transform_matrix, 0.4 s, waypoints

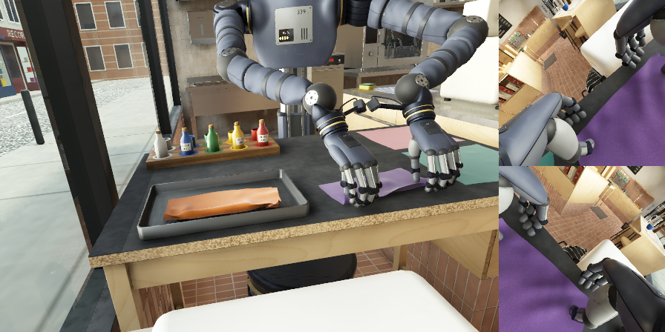R 639 132 16, 2 2 -100, 82 57 2, 40, tips 14 20 124, 21 74 125, 4 74 125, -13 75 122, -28 77 110. L 570 286 16, 2 1 -100, -97 -22 -2, 39, tips 15 -20 124, 21 -74 125, 4 -74 125, -13 -75 122, -28 -77 109. Base. Camera 1254 11 311, -93 -16 -34, -15 99 -7
right matrix: -0.569 0.822 0.019 0.639 0.822 0.569 0.015 0.132 0.002 0.025 -1.000 0.016; gripper: 0.040; thumb: 0.014 0.020 0.124; index: 0.021 0.074 0.125; middle: 0.004 0.074 0.125; ring: -0.013 0.075 0.122; little: -0.028 0.077 0.110
left matrix: 0.222 -0.975 0.021 0.570 -0.975 -0.222 0.009 0.286 -0.004 -0.023 -1.000 0.016; gripper: 0.039; thumb: 0.015 -0.020 0.124; index: 0.021 -0.074 0.125; middle: 0.004 -0.074 0.125; ring: -0.013 -0.075 0.122; little: -0.028 -0.077 0.109
base: 0.000 0.000 0.000

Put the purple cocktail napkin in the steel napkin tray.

right matrix: -0.568 0.823 0.019 0.638 0.823 0.568 0.015 0.131 0.001 0.024 -1.000 0.013; thumb: 0.015 0.019 0.124; little: -0.028 0.077 0.109
left matrix: 0.222 -0.975 0.022 0.569 -0.975 -0.222 0.009 0.286 -0.004 -0.024 -1.000 0.014; gripper: 0.040; little: -0.028 -0.076 0.109
